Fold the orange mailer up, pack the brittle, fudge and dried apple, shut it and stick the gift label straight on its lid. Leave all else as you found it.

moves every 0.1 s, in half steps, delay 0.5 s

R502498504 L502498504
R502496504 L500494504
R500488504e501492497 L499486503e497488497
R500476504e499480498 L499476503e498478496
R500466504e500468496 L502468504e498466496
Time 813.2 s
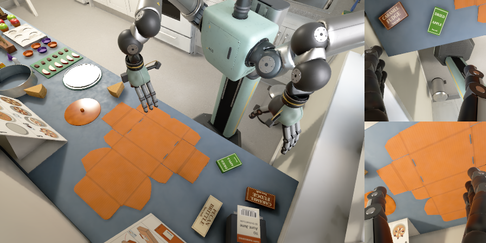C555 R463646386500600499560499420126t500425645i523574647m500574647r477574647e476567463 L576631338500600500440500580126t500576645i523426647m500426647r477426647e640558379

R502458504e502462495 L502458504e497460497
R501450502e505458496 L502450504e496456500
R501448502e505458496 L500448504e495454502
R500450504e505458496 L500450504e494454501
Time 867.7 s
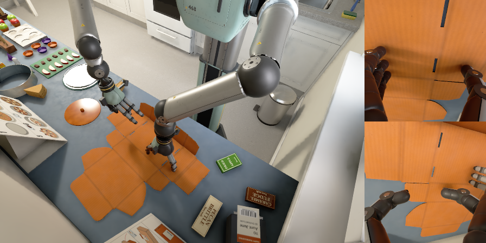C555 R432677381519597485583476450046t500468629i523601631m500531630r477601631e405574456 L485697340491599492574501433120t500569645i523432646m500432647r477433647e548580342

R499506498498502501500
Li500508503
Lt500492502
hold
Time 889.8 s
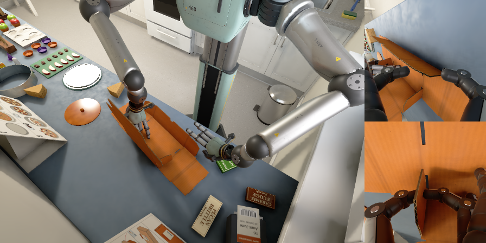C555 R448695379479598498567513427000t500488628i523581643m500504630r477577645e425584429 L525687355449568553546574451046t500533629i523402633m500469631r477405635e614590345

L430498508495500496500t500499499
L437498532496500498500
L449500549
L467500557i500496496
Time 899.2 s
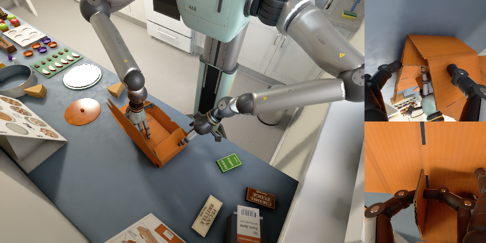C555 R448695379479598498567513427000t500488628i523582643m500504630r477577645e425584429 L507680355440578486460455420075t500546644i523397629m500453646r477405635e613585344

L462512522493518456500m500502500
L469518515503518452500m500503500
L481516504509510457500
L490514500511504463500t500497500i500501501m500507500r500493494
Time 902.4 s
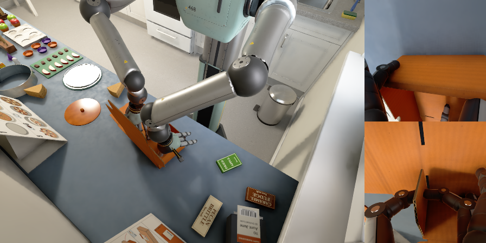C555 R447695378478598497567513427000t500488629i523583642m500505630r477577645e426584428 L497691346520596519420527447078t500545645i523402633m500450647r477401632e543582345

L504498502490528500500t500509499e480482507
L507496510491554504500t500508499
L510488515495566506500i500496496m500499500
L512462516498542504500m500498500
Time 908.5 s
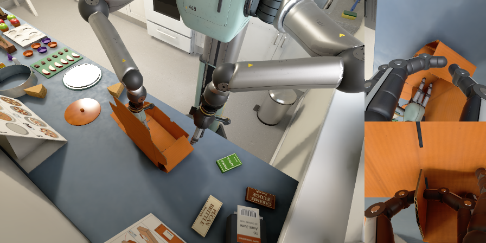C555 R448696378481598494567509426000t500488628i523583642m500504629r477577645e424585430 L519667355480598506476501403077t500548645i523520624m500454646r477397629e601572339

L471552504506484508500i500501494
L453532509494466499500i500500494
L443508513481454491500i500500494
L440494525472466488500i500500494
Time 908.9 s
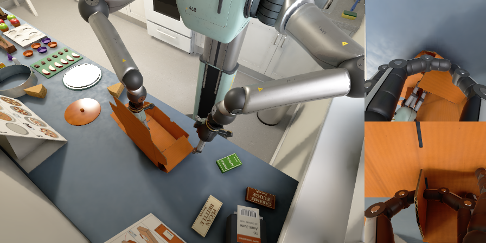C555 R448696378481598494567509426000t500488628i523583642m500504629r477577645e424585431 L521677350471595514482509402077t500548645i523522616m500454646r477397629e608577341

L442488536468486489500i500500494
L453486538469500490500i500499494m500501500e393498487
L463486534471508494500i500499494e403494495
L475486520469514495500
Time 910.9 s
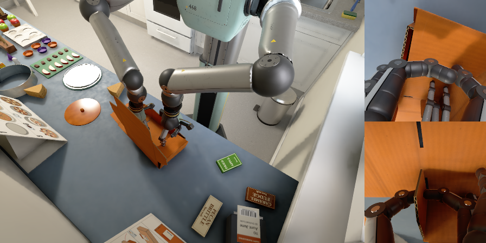C555 R448696379481598494566509426000t500488628i523583642m500504629r477577645e424585430 L493682360499600495442495419083t500551643i523522598m500451646r477397629e552577341

L541540468
L536544475
L532550480
L532554483
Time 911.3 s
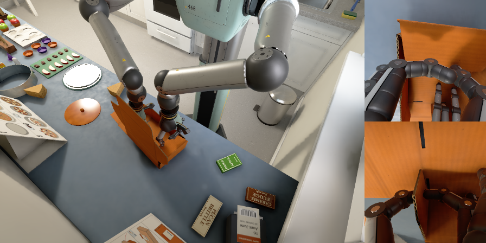C555 R448696380481598494567509426000t500488628i523585641m500505629r477577645e425585430 L494683358501600494430496429081t500550643i523522598m500451646r477397629e553575340

L533556481
R500502493500500500500 L500504493502500499500
L500502493502500499500
hold
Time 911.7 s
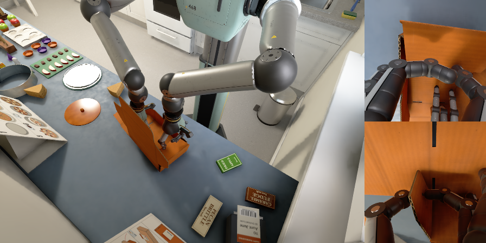C555 R449696379480598495567509427000t500488629i523586641m500506629r477577645e425585429 L496683355499600492429494430082t500552643i523522598m500453646r477397629e555575340

Ri500496502
hold
hold
R499510506506500505500 L514482502506498501500
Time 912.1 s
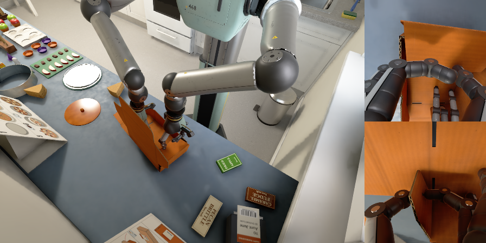C555 R449696378482598493568508427000t500489628i523582643m500505629r477577645e424585430 L495683355495599488428488432080t500551644i523522598m500453646r477397629e556575339

R497516507509500506500 L522454507506498508500
R499522508510502508500 L529430509506488513500
R499526508510502508500 L541428506509474513500
L560454487514458512500e605480492
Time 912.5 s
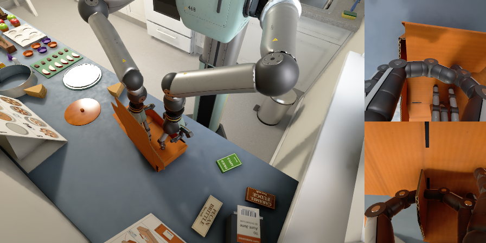C555 R449696377481598493568508427000t500489628i523581643m500505630r477577645e424585430 L495683355496599490429490430081t500551644i523522598m500453646r477397629e556575339

R499526508510502510500 L576484469517446510500
R499526508 L581498462520442508500
L578500465519444506500
L547500479511466505500
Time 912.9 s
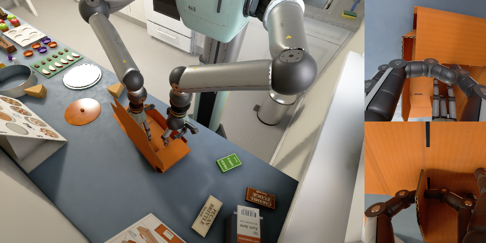C555 R449696377481598495568509427000t500489628i523582643m500505630r477577645e425585429 L500672357489599493434487426077t500549645i523522598m500454646r477397629e570569336

L515500494
hold
hold
L502524489511502505500
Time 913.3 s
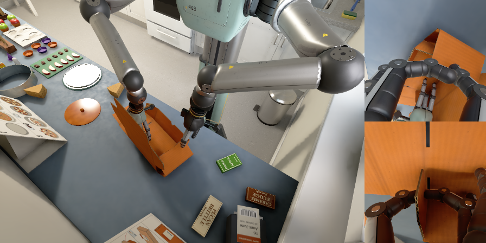C555 R449696377482598495568509427000t500489628i523582643m500505629r477577645e425585430 L516668351483599500469494405077t500548645i523522598m500454646r477397629e596570337

L505546477519502513500
L508554470522502517500
L503552473522500517500
L486556488518494515500
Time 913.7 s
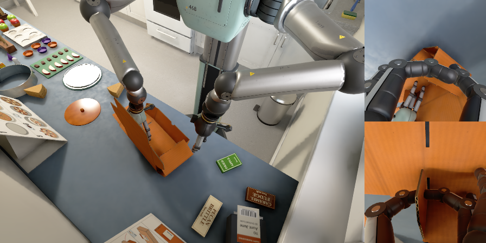C555 R449696377482598495568509427000t500489628i523582643m500505629r477577645e425585430 L519668349482598501479497402077t500548645i523522598m500454646r477397629e599570338

L468552503507486510500e483528497
L454532511493468500500
L444508515480456489500
L442496529472466488500
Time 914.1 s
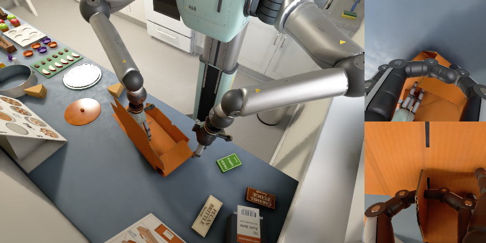C555 R449696377482598495568509427000t500489628i523581643m500505629r477577645e425585430 L520677344473595514478508403077t500548645i523522598m500454646r477397629e606577340

L444490539467486491500
L453490541474500494500
L463492534484504494500
L478494518492504496500
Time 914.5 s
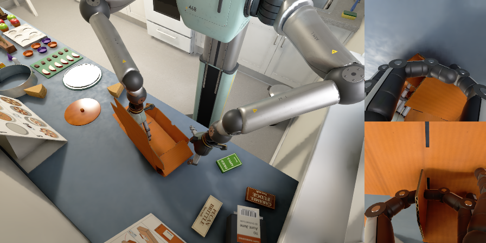C555 R449696377482598495568509427000t500489628i523582643m500505629r477577645e425585430 L513686345468594511494509401077t500548645i523522598m500454646r477397629e599582339

hold
L497498500
hold
L498498501497500500500
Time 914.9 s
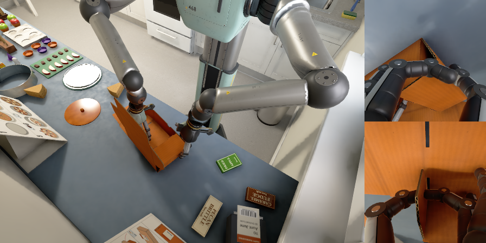C555 R449696377482598495568509427000t500489628i523582643m500505629r477577645e425585430 L503685352473596489503490401077t500548645i523522598m500454646r477397629e583583337

L498494504480506499500
L495490506467514499500e458492500
L489490508470524496500
L481494508484532492500
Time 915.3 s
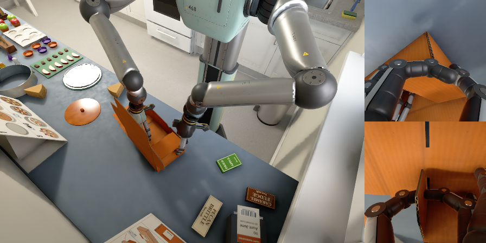C555 R449696377482598495568509427000t500489628i523582643m500505629r477577645e425585430 L502685353474596488502488401077t500548645i523522598m500453646r477397629e581583337

L479498508494538485500
L476502507502540479500
L480510502510540473500
L484518494519540467500
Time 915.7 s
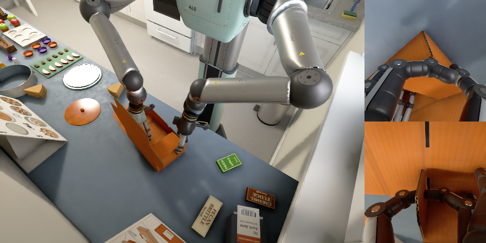C555 R449696377482598495568509427000t500489628i523582643m500505629r477577645e425585430 L501683353474593475495473404079t500550645i523522598m500453646r477397629e575582337

L491520487525536466500
L500524486526530467500
L506534484524528468500
L510542483521528468500
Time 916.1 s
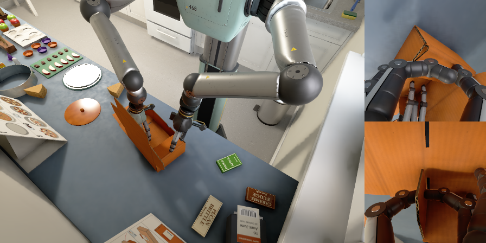C555 R449696377482598495568509427000t500489628i523582643m500505629r477577645e425585429 L498682354478595477467471410083t500553644i523522598m500453646r477397629e567579337

L511546488519520475500
hold
hold
L512548496
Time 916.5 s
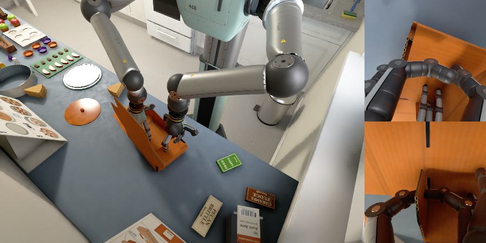C555 R449696377481598495568509427000t500489628i523582642m500505630r477577645e426585429 L496682353495599491442490419081t500550643i523522598m500451646r477397629e558576339

L512544496516502488500
L510528500510504500500e510510498
L510506503506508508500e527498493
R499526508 L508496497514520492500e499490498
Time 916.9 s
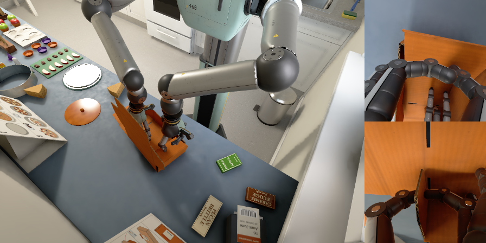C555 R449696378481598495567509427000t500489628i523583642m500505630r477577645e426585429 L496681351501600492433495426080t500547642i523522598m500449646r477397629e555575339

R497526510510500510500 L506488488525532473500e457484508
L505486487531538464500
R497526510 L504490485529542465500
L508496480518558477500
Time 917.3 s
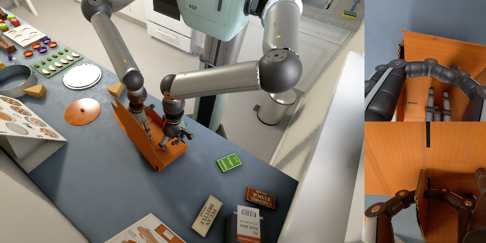C555 R449696377481598495568509427000t500489628i523582642m500505629r477577645e425585429 L496682352496600491432491427080t500548643i523522598m500451646r477397629e560574338

L510502476507576490500
L512504472502584496500
L509506471500580500500
L509514479502554520500
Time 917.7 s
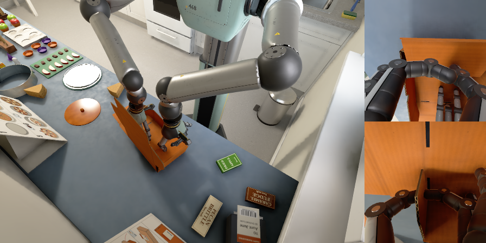C555 R449696377482598495568509427000t500489628i523582643m500505629r477577645e425585429 L497678349512599506417513445077t500548644i523522598m500453646r477397629e549570341

L512522489506524543500
L514524492508510553500
L513524494508508553500
L508514497505504535500
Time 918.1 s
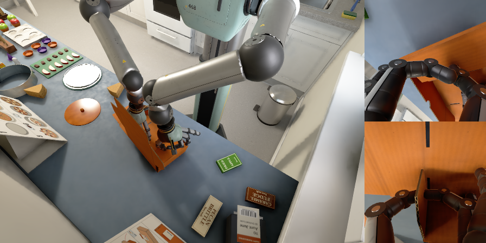C555 R449696377482598495568509427000t500489628i523582643m500505629r477577645e425585429 L499678344520598501402520497076t500548645i523522598m500454646r477397629e544566343

hold
L497502502500500503500
hold
hold
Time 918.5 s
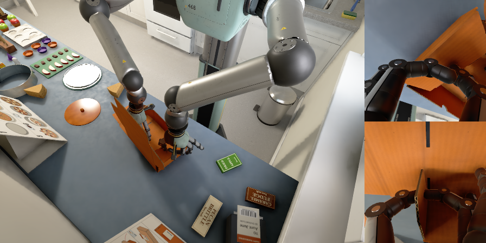C555 R449696377482598495568509427000t500489628i523582643m500505629r477577645e425585430 L500682342490599503402489517077t500548645i523522598m500454646r477397629e571569336

L502500499
hold
hold
L502500499
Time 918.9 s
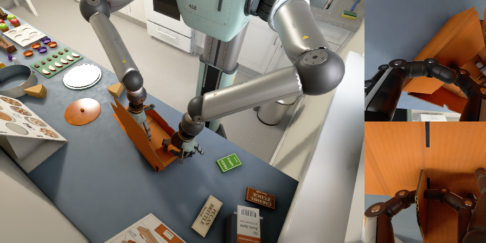C555 R449696377482598495568509427000t500489628i523582643m500505629r477577645e425585429 L500683341479598504404479518077t500548645i523522598m500454646r477397629e576570336

hold
hold
L500502500
hold
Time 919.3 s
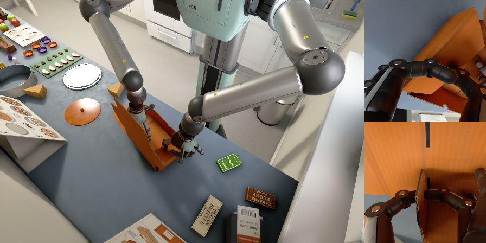C555 R449696377482598495568509427000t500489628i523582643m500505629r477577645e425585430 L500683341479598504404478518077t500549645i523522598m500454646r477397629e576570336

L494500502500486500500
L484498509500462503500
L479498515500452503500
L480500517500458497500
L483504514501472487500
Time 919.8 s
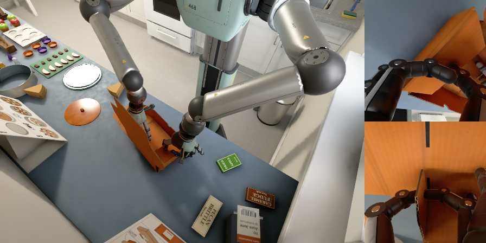C555 R449696377482598495568509427000t500489628i523582643m500505629r477577645e425585430 L501683341479598504404478518078t500549645i523522598m500454646r477397629e576570336

L487512506504484475500
L491514501507486468500
L495514496507480465500
L500512493506476474500
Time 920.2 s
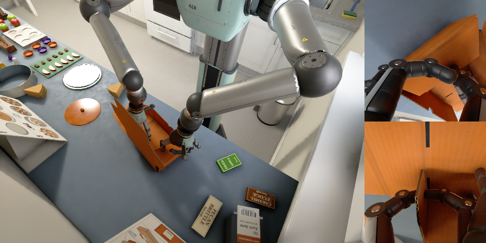C555 R449696377482598495568509427000t500489628i523582643m500505629r477577645e425585430 L497683343478598498403478489077t500548645i523522598m500454646r477397629e574572336

L503510490504476485500
L509510489503478490500m500504500
Lm500505500
hold
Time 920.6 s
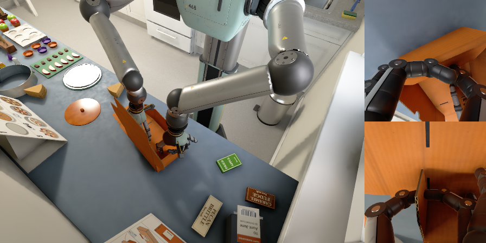C555 R449696377482598495568509427000t500489628i523582643m500505629r477577645e425585429 L496685344499600500403499476078t500548645i523522598m500453646r477397629e557573339

hold
L509506491495486503500
L512502496492490516500
L513498501492494523500
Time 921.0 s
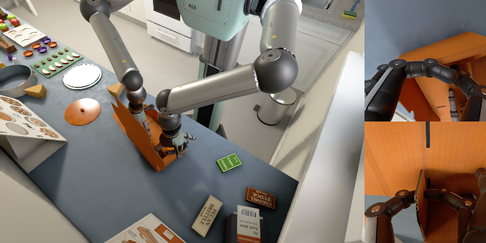C555 R449696377482598495568509427000t500489628i523583642m500505629r477577645e425585430 L496685344503600503404504471080t500549644i523522598m500452647r477397629e555574340

L509494506491500526500t500497500m500502500
L505494507494500516500m500499500
hold
Lt500499500m499499500
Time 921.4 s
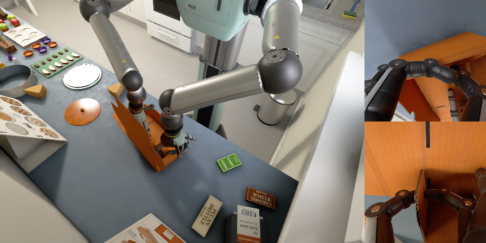C555 R449696377482598495568509427000t500489628i523583642m500505629r477577645e425585429 L496685344496600499404496471080t500551644i523522598m500453647r477397629e560574338

L498500501m499499500
hold
Lr500505504
Lr500514511
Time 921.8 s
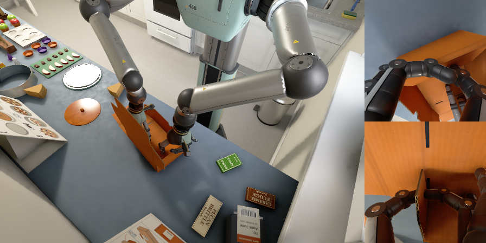C555 R449696377482598495568509427000t500489628i523582642m500505629r477577645e425585430 L498684344484599495405484472078t500549644i523522598m500454647r477397629e570574336

Lr500518513
Lr500516510
hold
Lr500507503
Lr500507503
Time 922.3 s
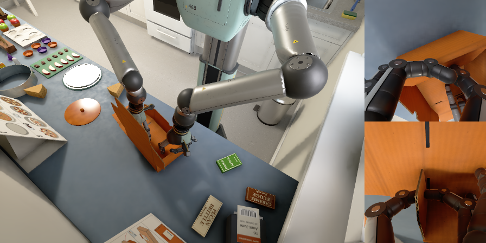C555 R449696377482598495568509427000t500489628i523582642m500505629r477577645e425585430 L497684344484599495405484472078t500549644i523522598m500453647r477402633e570574336

Lr500507502
Lr500506502
hold
hold
